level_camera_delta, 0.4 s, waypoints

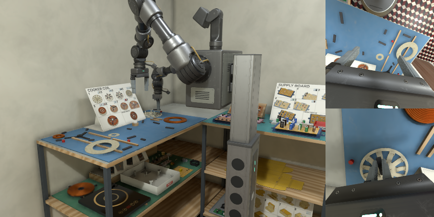R -37 411 2024, 0 100 0, -14 0 -99, 13. L -127 186 1440, 0 100 0, -51 0 -86, 110. Base. Camera 1312, 0 20 98, 100 1 0

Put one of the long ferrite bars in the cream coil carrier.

R502520499500500500494 L500500500 B500500500
